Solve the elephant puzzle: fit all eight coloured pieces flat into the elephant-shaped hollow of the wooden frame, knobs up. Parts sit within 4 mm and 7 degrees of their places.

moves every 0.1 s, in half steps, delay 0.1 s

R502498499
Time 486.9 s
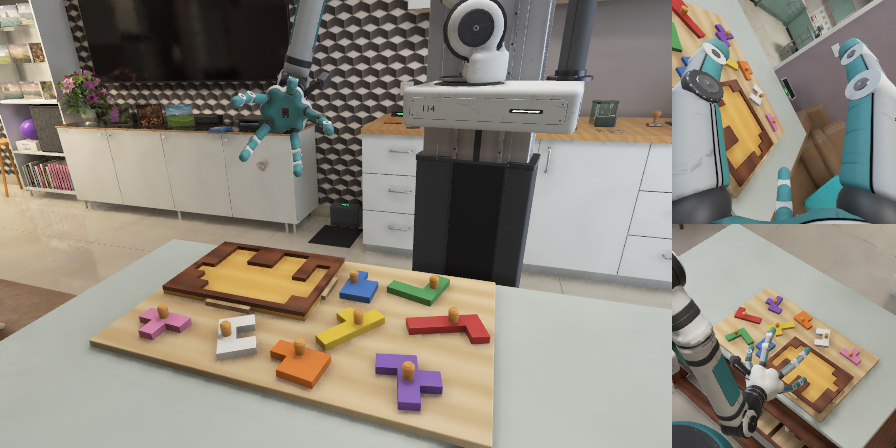C522 R475529442499523403400497500159t500410647i585472647m553573647r447573647l415472647e515422494

R504500495501498502500t500504500i496501500m498497500r502497500l504501500
R509502491500494504500t500507500i493502500m496494500r504494500l507502500
R520506478502486513500t500510500i491503500m494492500r506492500l509503500
R535510462506474520500t500510500i491503500m494492500r506492500l509503500
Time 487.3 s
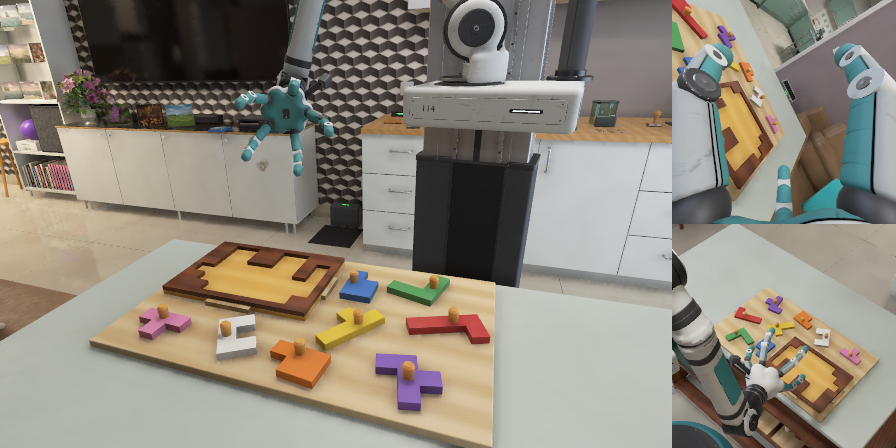C522 R475530441501523403400495498156t500414647i581473647m550569647r450569647l419473647e515422494

R546514445507464528500t500508500i490503500m494492500r506492500l510503500
R555518436508458534500t500506500i490503500m494492500r506492500l510503500
R559520432509454536500t500505500i490504500m494491500r506491500l510504500
R559522432510452537500t500506500i490504500m494491500r506491500l510504500
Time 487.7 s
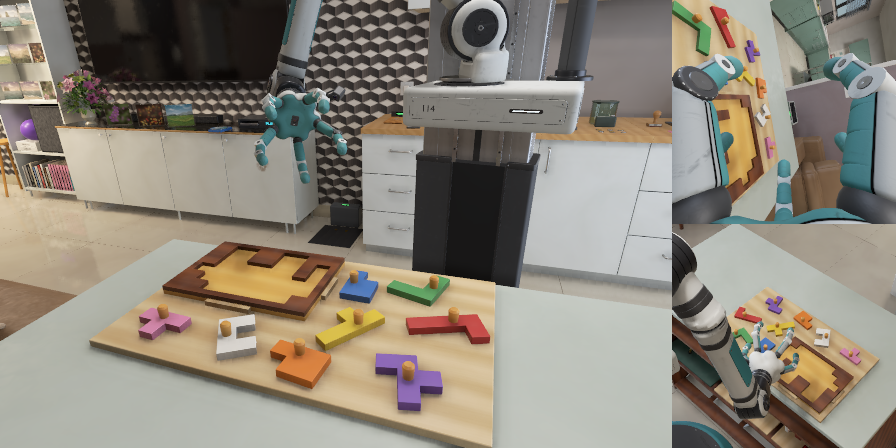C522 R487534428522531407408474470129t500426647i568478647m542558647r458558647l432478647e514421486

R557522435510454537500t500507500i490504500m494491500r506491500l510504500
R557522435509454536500t500507500i489503500m493491500r507491500l511503500
R556522438509454536500t500508500i489503500m493491500r507491500l511503500
R554522439509452536500t500508500i489503500m493491500r507491500l511503500
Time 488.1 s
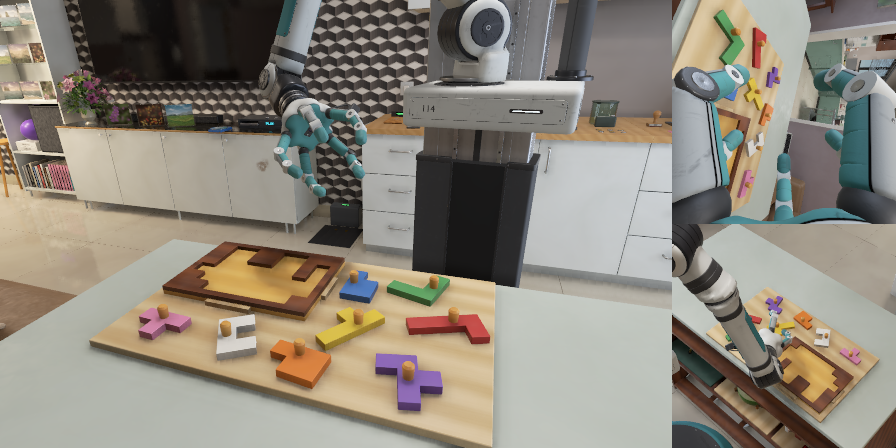C522 R500539414542546422435455439105t500435647i555482647m534547647r466547647l445482647e517420474

R552522440508452538500t500509500i489504500m493491500r507491500l511504500
R551524442508454538500t500508500i489504500m493491500r507491500l511504500
R552524444509454536500t500509500i489504500m493490500r507490500l511504500
R551524445509454536500t500510500i489504500m493490500r507490500l511504500
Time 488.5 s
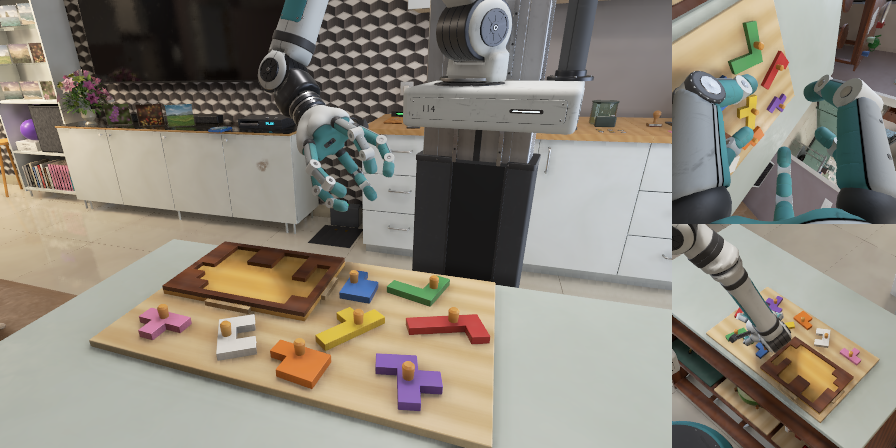C522 R510545403550561439470447421083t500444647i544486647m527538647r473538647l456486647e524417461

R547526447510454537500t500511500i489503500m493490500r507490500l511503500
R546526450508454538500t500511499i489503499m493491499r507491499l511503499
R545526452507454537500t500511499i489503499m493491499r507491499l511503499
R544528453509454536500t500511500i489504500m493491500r507491500l511504500
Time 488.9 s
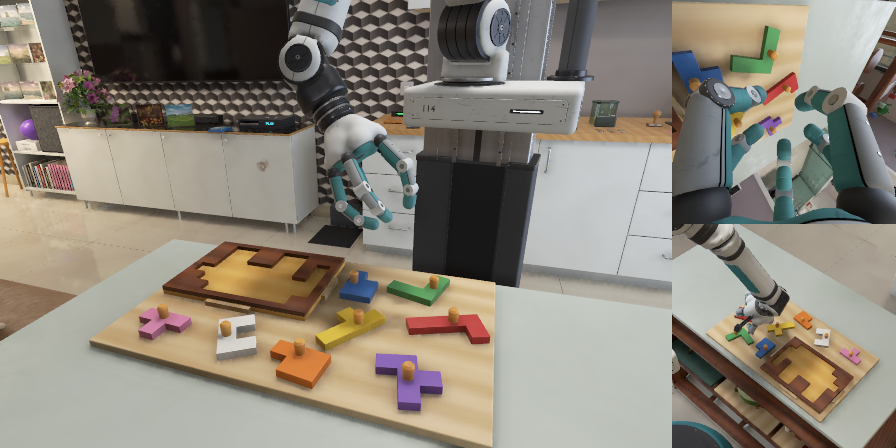C522 R520551392549579462514450414055t500457647i531490647m519526647r481526647l469490647e532416451

R542530454510454537500t500511500i495502500m497496500r503496500l505502500
R541530457508454538500t500511500i495502500m497496500r503496500l505502500
R539530462507456537500t500511500
R536530466508456534500t500501499i495501498m497496498r503496498l505501498
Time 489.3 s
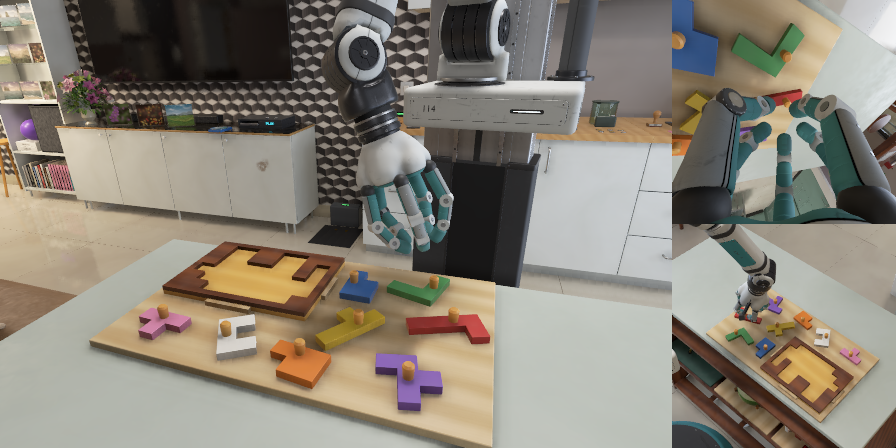C522 R529558382534592483555465424034t500471647i522493647m513519647r487519647l478493647e541417441

R532528470507458532500t500505497i490503495m494491495r506491495l510503495
R525524474506462530500t500503500i500500501m500499500r500499500l500500501
R521524480505468527500t500502500i499501500m500499500r500499500l501501500
R517522485505472522500t500505498i494502497m496495497r504495497l506502497
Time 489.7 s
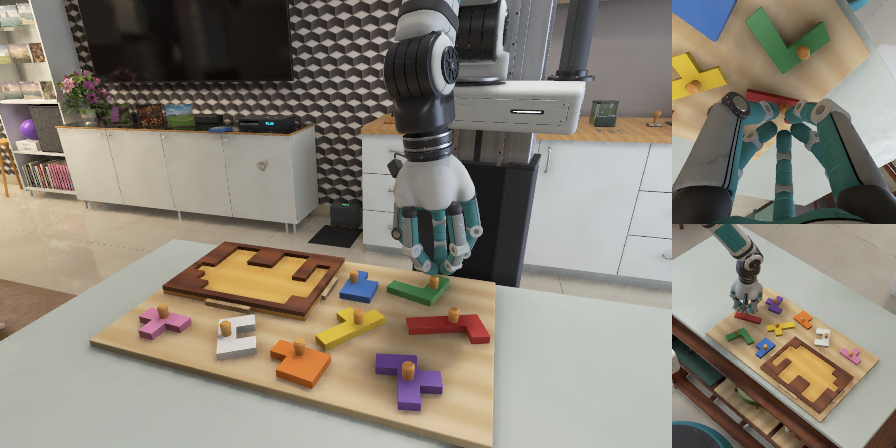C522 R535565376514599496582486444020t500478645i515495644m509513644r491513644l485495644e550419432

R515520486505478518500t500500501i503499501m502503502r498503502l497499501
R515524486502486513500t500499501i501499501m501501501r499501501l499499501
R514526488501492506500t500503499i497501498m498498498r502498498l503501498
R511526490t500500501i503499501m502503501r498503501l497499501
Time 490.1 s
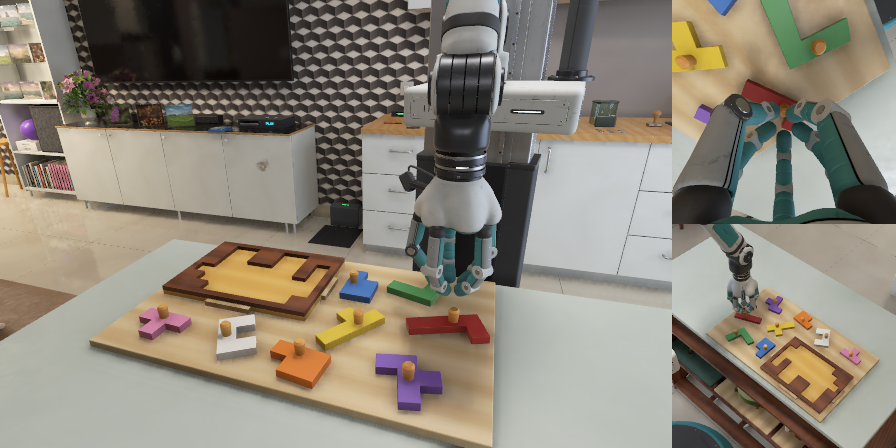C522 R539571372501600500591500459021t500479646i516495645m510514645r490514645l484495645e555423426

R506520495
R503514501
R501506502
hold
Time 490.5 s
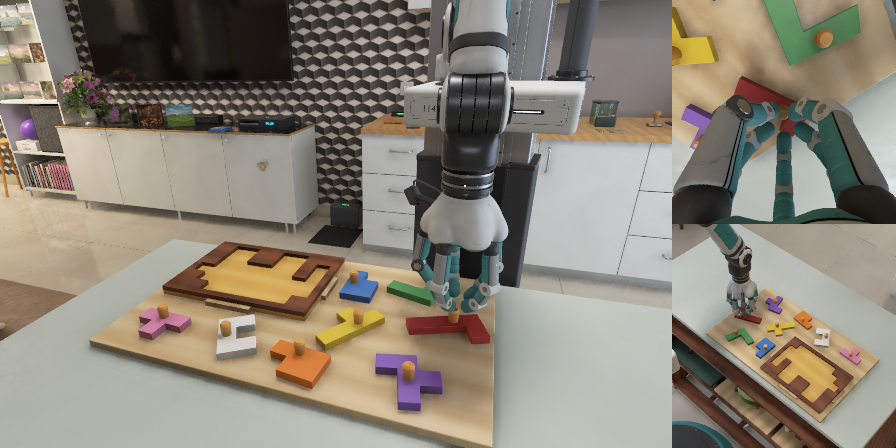C522 R540576370500600501592500460025t500479647i518494646m511516646r489516646l482494646e555426422

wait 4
R498496505
hold
R499496503
hold
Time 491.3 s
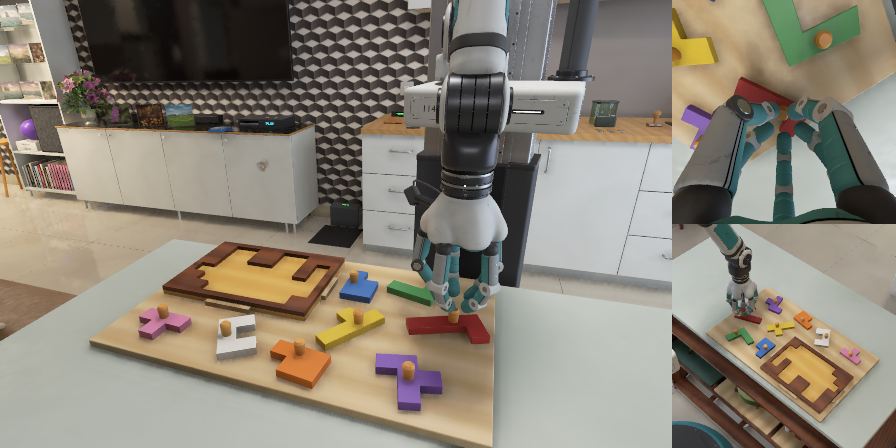C522 R540575370500600500592500460025t500479647i519494646m512516646r488516646l481494646e555426422

hold
R498514501
R497528499498500501500t500502499i499500500m500499500r500499500l501500500
R497530499t500506499i496501500m498496500r502496500l504501500
R500522500t500505500
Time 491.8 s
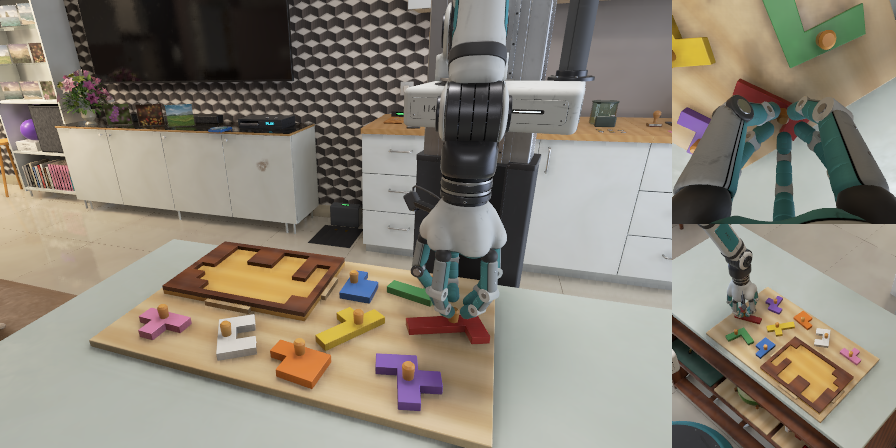C522 R540579370500600500592500460025t500480647i519494646m512516646r488516646l481494646e554428420

R499510503t500504500i496502500m497496500r503496500l504502500
Rt500504500i496502500m497496500r503496500l504502500
R500498504t500505500i496502500m497496500r503496500l504502500
R499494503i495501500m497496500r503496500l504501500
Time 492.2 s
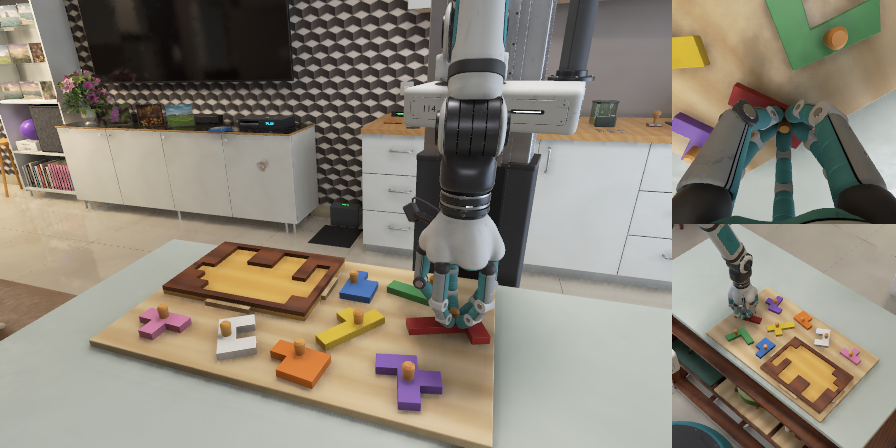C522 R540582370500600500592500460014t500485646i514496647m509512647r491512647l486496646e554430418

R492474506500508500500t500501500i499500500m499499500r501499500l501500500
R480454513500522500500t500505497i492502496m495493495r505493495l507502496
R458450524500544500500t500510493i486504490m491488490r509488490l514504491
R439460534500566500500t500514491i482506487m488484487r512484487l518506488
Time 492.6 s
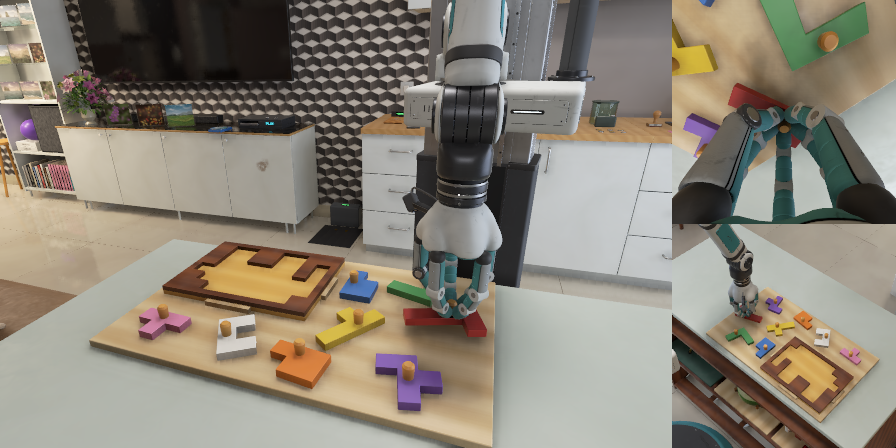C522 R538577371500600500588500453011t500487647i513496647m508511647r492511647l487496647e554427422

R428478539500576500500t500513492i483506488m489485488r511486488l517506489
R423490539500580500500i484506489m489486489r511486489
R423496539500582500500
R424496541500582500500
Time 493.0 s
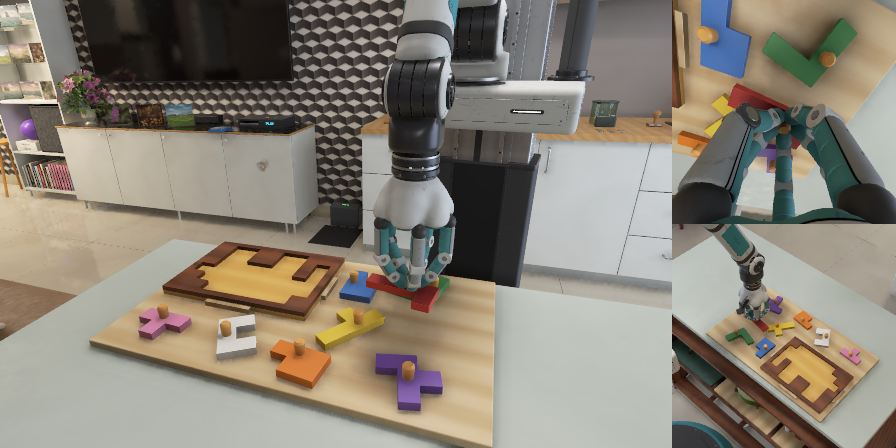C522 R524571378500600500552500415009t500488646i512496646m507510646r492510646l489496646e547423428

R424498541500580500500
R424498541500580500500
R426500540500582500500
R425502538501582502500
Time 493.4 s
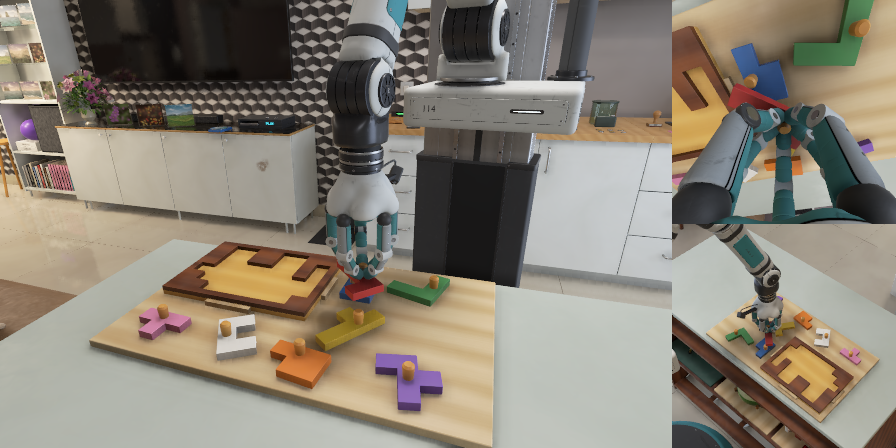C522 R507571386500600500493500400009t500488646i512496646m507510646r492510646l489496646e538423433

R428512539501578502500
R433520536500572500500
R451520527500554500500
R471516517501532502500
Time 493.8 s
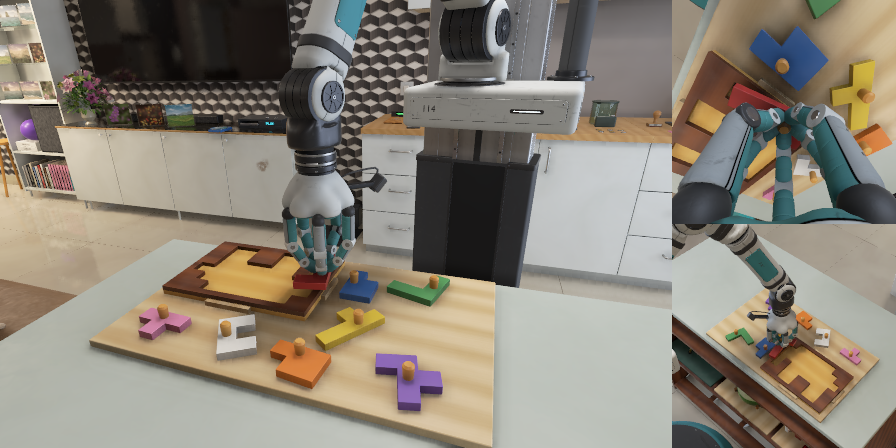C522 R492574394500600500439500421009t500488646i512496646m507510646r492510646l489496646e530426436

R488508508501514502500
hold
hold
hold
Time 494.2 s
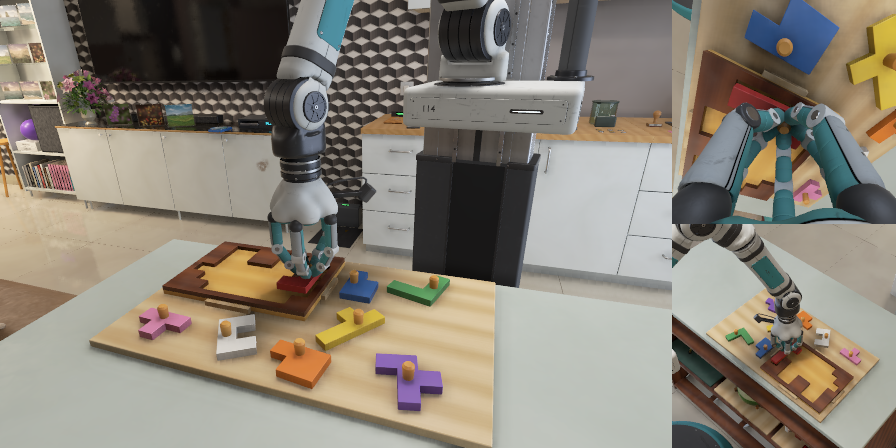C522 R488576396500600500428500431009t500488646i512496646m507510646r492510646l489496646e527428436

hold
hold
hold
R501500502
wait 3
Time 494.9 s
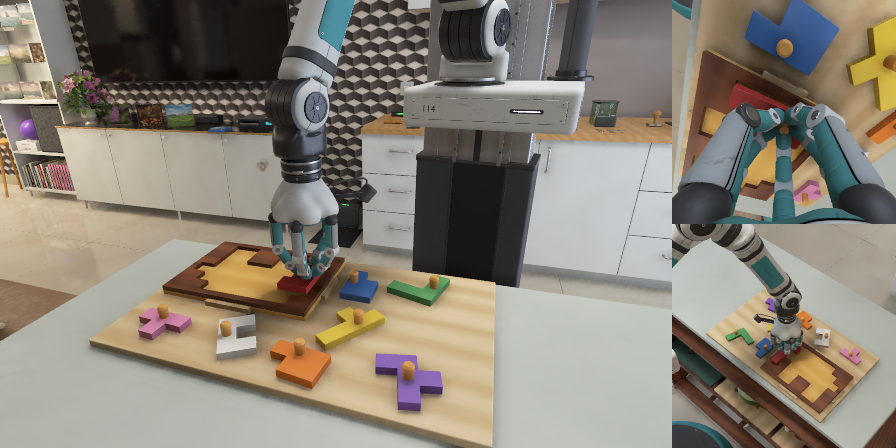C522 R488577396500600500428500430009t500488646i512496646m507510646r492510646l489496646e527428436

R501500502
R501504502
R499508503
R499508503
R501508502
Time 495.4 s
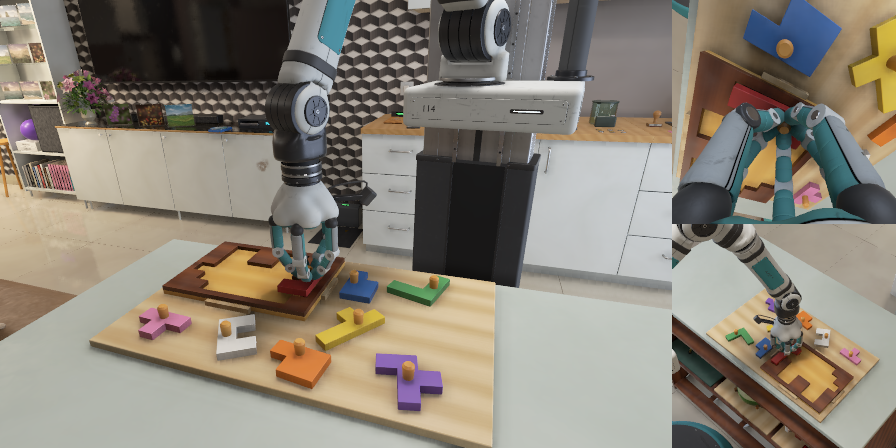C522 R488578396500600500428500430009t500488646i512496646m507510646r492510646l489496646e526429435

R501508502i484505490m490485489l516506489
hold
R501500502
hold
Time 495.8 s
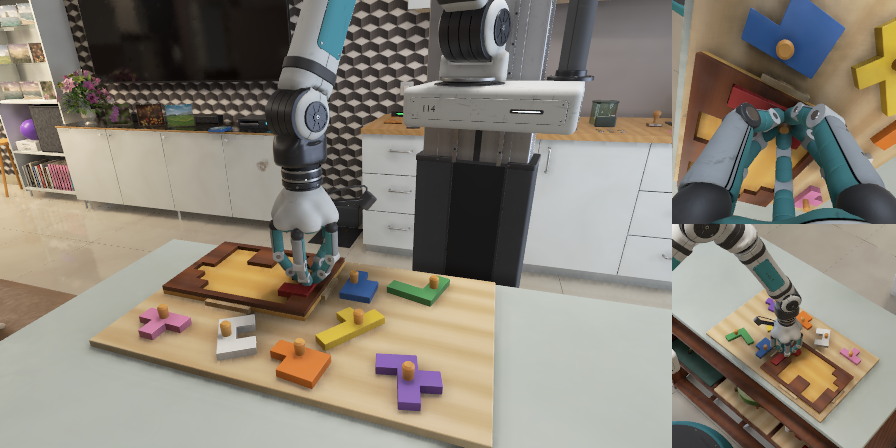C522 R488580396500600500428500430009t500488646i512496646m508510646r493510646l489496646e525430435

hold
R501500502t500506497i491503495m495492495r505493495l508503495
R501502502t500501500i499500500m500499500r500499500l501500500
Rt500499500i501500500m500501500r500501500l499500500
Rm500501500
Rt500499499i501500499m500501499r500501499l500500499
Rm501501499l499500499
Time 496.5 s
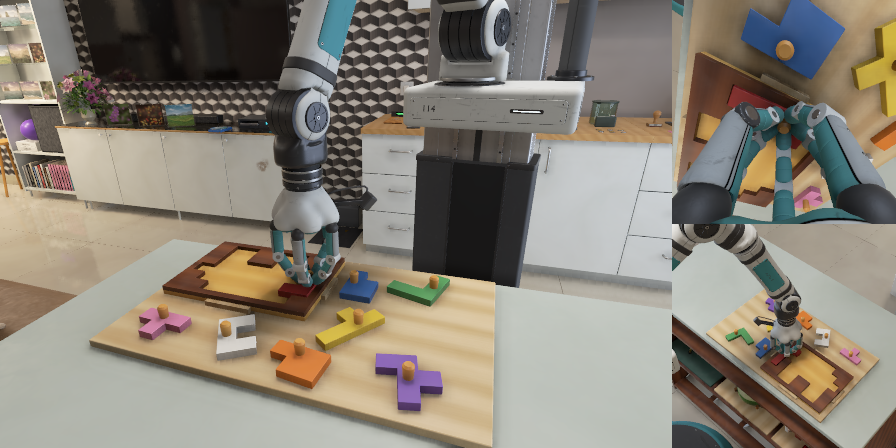C522 R488580396500600500428500430012t500486647i513496647m509511647r491511647l487496646e525430434

Rt500495500i505498500m503504500r497504500l495499500
R501494502t500490500i508497500m506508500r494508500l490497500
R501468502t500485500i511496500m507510500r492511500l489496500
R508444503500496500500i510497501m506509501r494510501l490496501
R542454508500474500500t500494501r496506501
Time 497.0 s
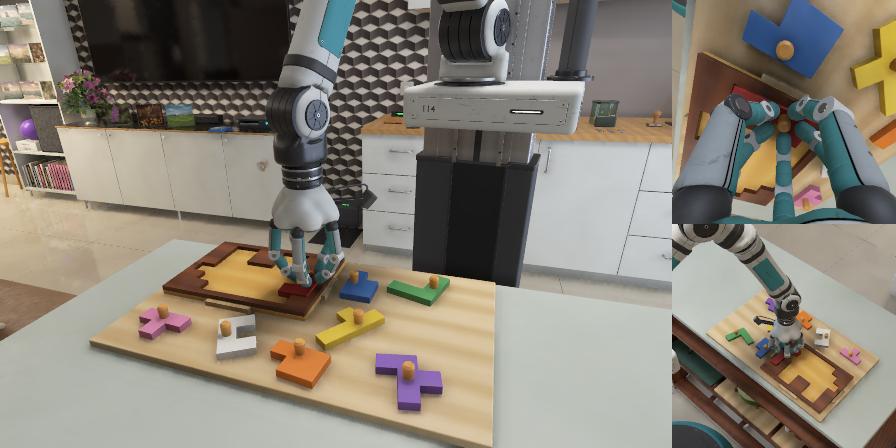C522 R488578396500600500428500430030t500476646i521493646m513518646r487518646l479494646e526429435

R577482510500454500500t500502501i499500501m499499501r501499501l501500501
R584510511500450500500t500504500i495501500m497496500r503496500l504501500
R572526508500456500500t500506500l505502500
R542520508499474498500t500505500i495502500m497496500r503495500l505502500
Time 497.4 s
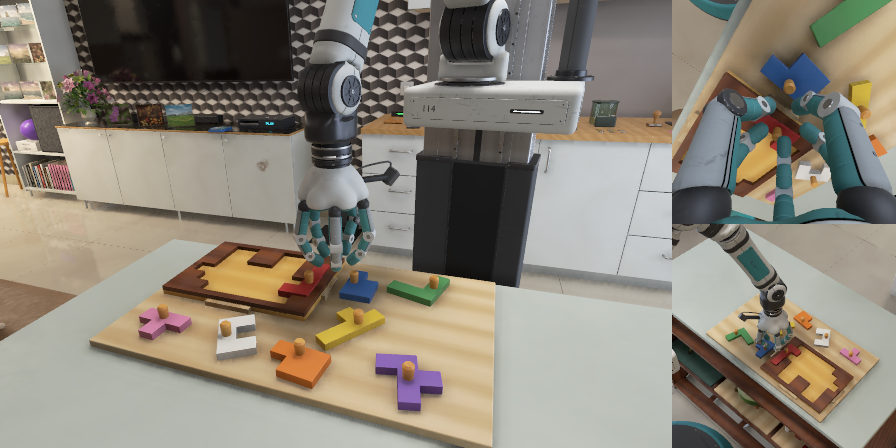C522 R501573397499600500449500414037t500473647i524492647m515521647r485521647l476492647e534422437

R513506504t500505500i497501500
R499498503t500503499i496502498m497496498r503496498l504501498
R499500503500500500500t500506497i490503495m494491495r506492495l510503495
Rt500501500i501500500m499500500r501500500l500500501
